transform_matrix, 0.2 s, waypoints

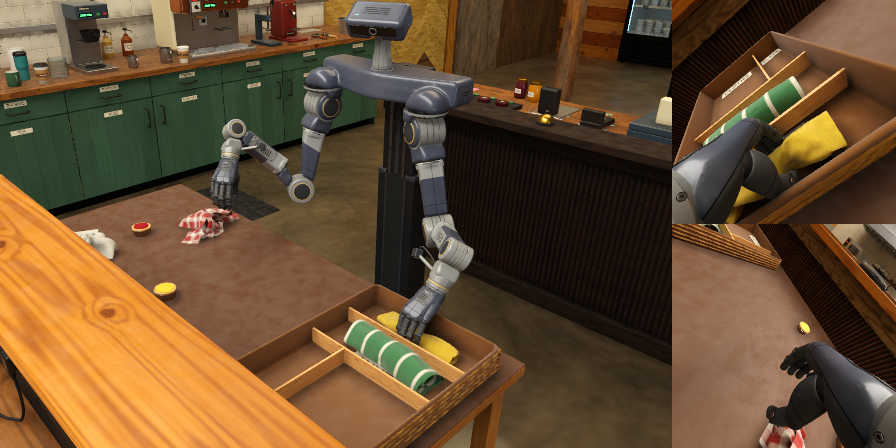R 419 -302 148, 0 0 -100, 84 54 0, 57, tips 15 11 124, 21 83 125, 4 83 125, -12 83 121, -27 86 109. L 439 466 23, -3 -7 -100, -99 10 3, 29, tips 15 -26 124, 22 -72 125, 4 -69 124, -13 -73 122, -27 -74 109. Base. Camera 1497 1202 964, -65 -62 -44, -69 72 0
right matrix: -0.541 0.841 0.000 0.419 0.841 0.541 0.002 -0.302 0.002 0.001 -1.000 0.148; gripper: 0.057; thumb: 0.015 0.011 0.124; index: 0.021 0.083 0.125; middle: 0.004 0.083 0.125; ring: -0.012 0.083 0.121; little: -0.027 0.086 0.109
left matrix: -0.102 -0.994 -0.033 0.439 -0.992 0.104 -0.075 0.466 0.078 0.025 -0.997 0.023; gripper: 0.029; thumb: 0.015 -0.026 0.124; index: 0.022 -0.072 0.125; middle: 0.004 -0.069 0.124; ring: -0.013 -0.073 0.122; little: -0.027 -0.074 0.109
base: 0.000 0.000 0.000

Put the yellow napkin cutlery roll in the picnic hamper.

right matrix: -0.541 0.841 0.000 0.419 0.841 0.541 0.004 -0.302 0.003 0.002 -1.000 0.148; ring: -0.012 0.084 0.121; little: -0.027 0.085 0.109
left matrix: -0.103 -0.994 -0.026 0.439 -0.993 0.104 -0.062 0.466 0.064 0.020 -0.998 0.028; gripper: 0.051; thumb: 0.015 -0.014 0.124; index: 0.021 -0.071 0.125; middle: 0.003 -0.089 0.126; ring: -0.012 -0.073 0.121; little: -0.028 -0.073 0.109
